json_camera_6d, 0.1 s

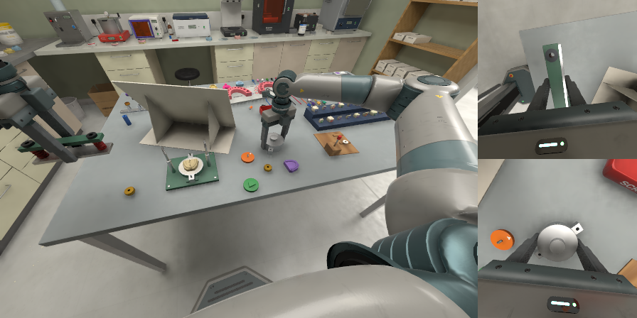R 153 -74 718, 0 67 74, 89 -34 30, 92. L -437 -21 420, 0 67 74, -23 -72 65, 40. Camera 499, 0 -67 -74
{"right": {"position": [0.153, -0.074, 0.718], "rotation": [-0.452, -0.662, 0.598, 0.892, -0.335, 0.303], "gripper": 0.092}, "left": {"position": [-0.437, -0.021, 0.420], "rotation": [-0.973, 0.171, -0.158, -0.233, -0.724, 0.650], "gripper": 0.040}}

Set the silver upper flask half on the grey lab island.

{"right": {"position": [0.153, -0.075, 0.717], "rotation": [-0.452, -0.661, 0.599, 0.892, -0.335, 0.303], "gripper": 0.108}, "left": {"position": [-0.436, -0.022, 0.418], "rotation": [-0.973, 0.171, -0.158, -0.233, -0.724, 0.650], "gripper": 0.030}}
